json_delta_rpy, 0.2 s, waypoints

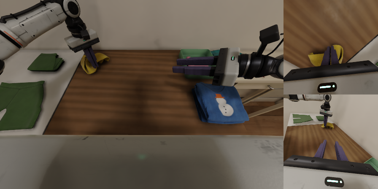R 427 -141 170, 46 80 -40, 87 -50 0, 37. L 572 273 45, -3 3 -100, -76 65 4, 4. Base. Head 0 58. Camera 139 0 423, 53 0 -85, 0 -100 0

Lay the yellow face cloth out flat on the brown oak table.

{"right": {"position": {"x": -0.4, "y": 0.1, "z": 0.6}}, "left": {"position": {"x": 0.0, "y": 0.0, "z": 30.0}, "rotation": {"roll": 3.8, "pitch": -0.1, "yaw": -9.8}, "grip": 0.00}, "base": {"forward": 0.3, "left": 0.0, "turn_left": 0.0}}
